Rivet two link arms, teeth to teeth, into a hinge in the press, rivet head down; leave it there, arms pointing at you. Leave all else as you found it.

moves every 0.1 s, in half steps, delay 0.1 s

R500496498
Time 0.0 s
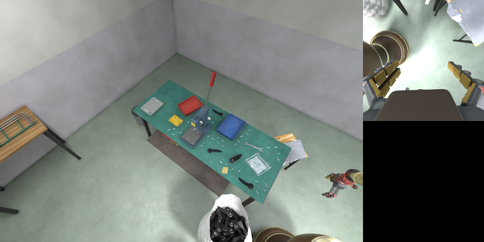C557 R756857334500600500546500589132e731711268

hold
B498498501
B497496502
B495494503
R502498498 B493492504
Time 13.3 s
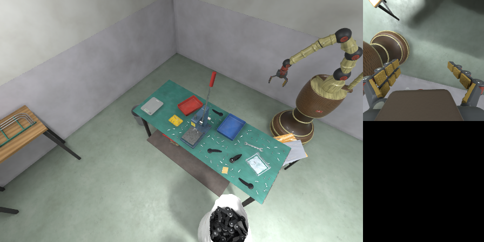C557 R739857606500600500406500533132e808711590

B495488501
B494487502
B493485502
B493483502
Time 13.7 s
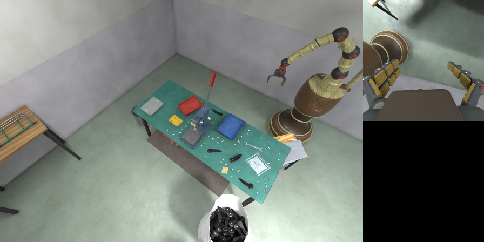C557 R735857609500600500406500533132e805711594

B492481503
B491479503
B490477503
B490475503
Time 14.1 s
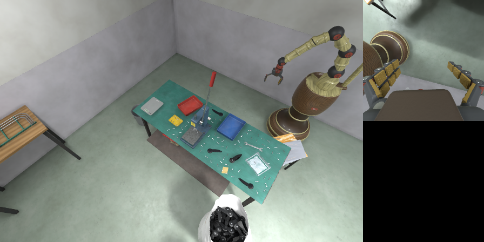C557 R729857614500600500405500532132e798711599

B489473504
B488472504
B487471504
B487469504
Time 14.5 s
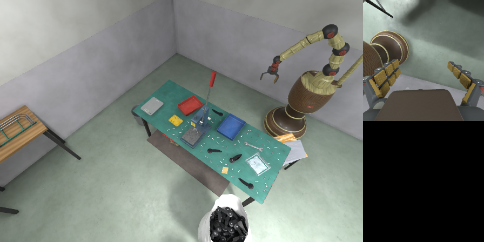C557 R719857620500600500405500531132e789711606

B486467504
B485465504
B485464505
B484463505
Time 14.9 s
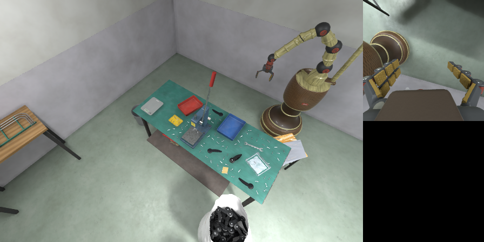C557 R708857629500600500405500530132e777711616

B484462505
B483460505
B483459506
B482458506
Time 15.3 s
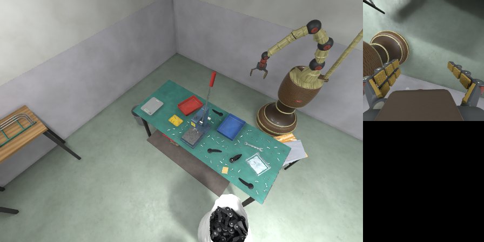C557 R694857638500600500404500529132e764711626

B482457506
B481456506
B481455506
B481454506
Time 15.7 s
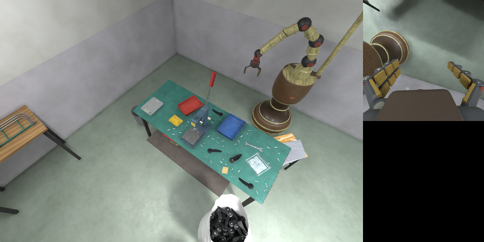C557 R678857648500600500404500527132e748711637

B480453506
B480453506
B480452506
B480452507
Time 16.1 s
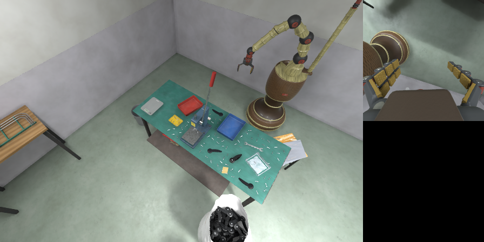C557 R661857659500600500403500525132e731711650

B479451507
B479451506
B479450506
B479450507
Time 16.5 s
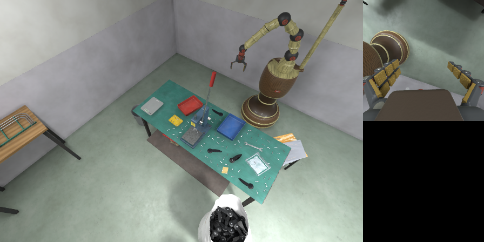C557 R643857670500600500403500523132e713711662

B479450507
B479450507
B479450507
B479450507
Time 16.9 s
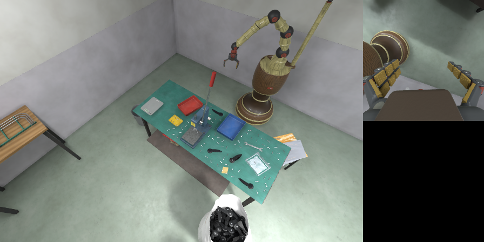C557 R624857681500600500402500521132e694711674

B479450506
B479451506
B479451507
B479451507
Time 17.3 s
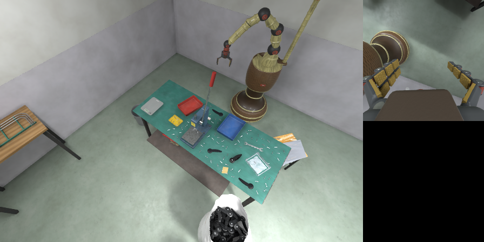C557 R605857692500600500402500519132e675711686

B480452506
B480453506
B480453506
B480454506
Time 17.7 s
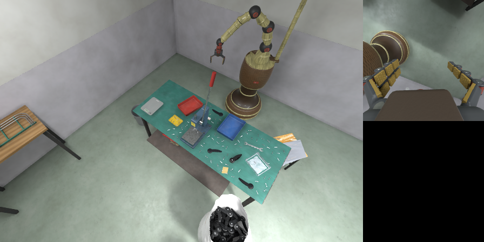C557 R586857701500600500402500517132e657711697

B481455506
B482456506
B482456506
B482457506
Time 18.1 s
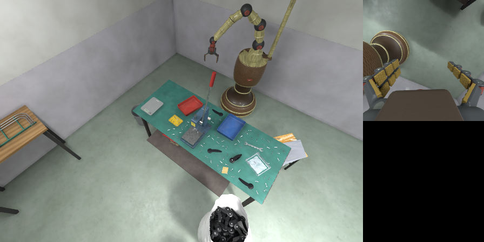C557 R568857710500600500401500516132e639711708

B482459506
B483460505
B484461505
B484462505
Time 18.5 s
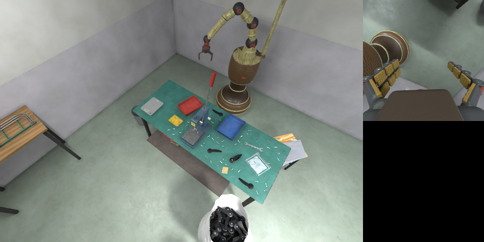C557 R552857718500600500401500514132e623711717

B484464505
B485465505
B486467504
B487468504
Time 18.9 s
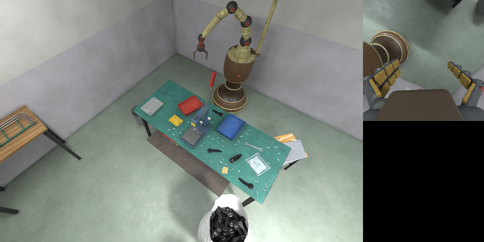C557 R537857725500600500401500512132e608711725

B487470504
B488472504
B489473504
B489474503
